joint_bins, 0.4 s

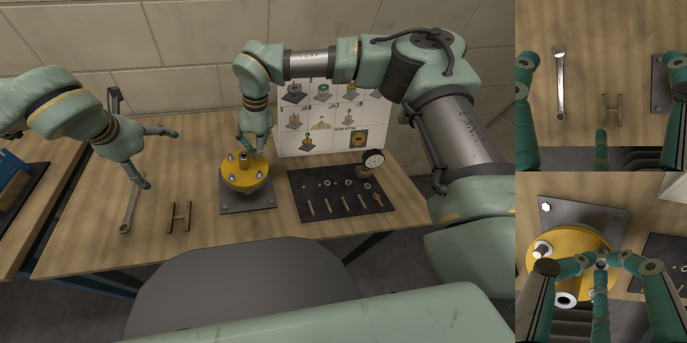R joints 100 20 -102 91 -111 97 -28, 518 -65 962, 0 0 -100, -37 -93 0, 14, tips 0 -15 146, 13 7 146, -13 7 146. L joints 108 51 -100 132 -137 97 -7, 478 215 1030, 48 0 -88, 43 -87 23, 142, tips 0 82 147, 71 -41 147, -71 -41 147. Torso joints 361. Base. Head -8 52. Camera 101 -10 1389, 61 -9 -79, -14 -99 0

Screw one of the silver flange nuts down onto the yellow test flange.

126 128 127 128 127 126 129 1 128 128 128 128 128 128 128 128 128 128 128 128 128 128 128 128 254 128 128 128 128 128 128 128 128 128 128 128 128 128 128 128
